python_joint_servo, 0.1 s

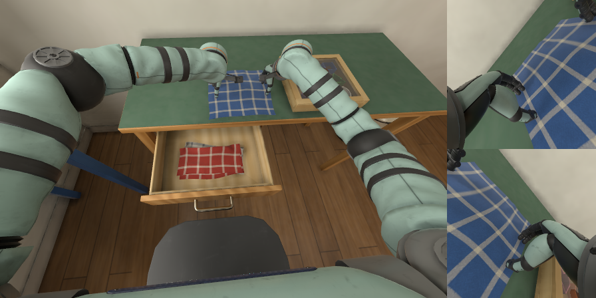R joints 59 42 -30 87 61 -90 64, 663 -224 823, 2 0 -100, 100 0 2, 47, tips 12 9 104, 18 69 105, 4 69 105. L joints 103 23 -93 66 79 -69 98, 662 -28 823, 2 0 -100, -100 1 -2, 46, tips 12 -10 104, 18 -69 105, 4 -68 105. Torso joints 163. Base. Head -5 50. Camera 188 -8 1255, 44 -6 -89, -9 -100 2
right.servo_j([1.023, 0.740, -0.515, 1.514, 1.071, -1.578, 1.110])
right.gripper.move(0.047)
right.move_thumb(0.012, 0.009, 0.104)
right.move_index(0.018, 0.069, 0.105)
right.move_middle(0.004, 0.069, 0.105)
left.servo_j([1.804, 0.403, -1.627, 1.150, 1.376, -1.212, 1.712])
left.gripper.move(0.046)
left.move_thumb(0.012, -0.010, 0.104)
left.move_index(0.018, -0.069, 0.105)
left.move_middle(0.004, -0.068, 0.105)
torso.move(0.163)
base.move(0.000, 0.000, 0.000)
head.move(-0.088, 0.872)

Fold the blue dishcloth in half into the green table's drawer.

right.servo_j([1.018, 0.734, -0.520, 1.503, 1.053, -1.556, 1.101])
right.move_thumb(0.012, 0.010, 0.105)
right.move_middle(0.004, 0.068, 0.105)
left.servo_j([1.793, 0.397, -1.630, 1.142, 1.358, -1.201, 1.716])
left.gripper.move(0.047)
left.move_thumb(0.012, -0.009, 0.105)
left.move_index(0.018, -0.068, 0.105)
left.move_middle(0.004, -0.069, 0.105)
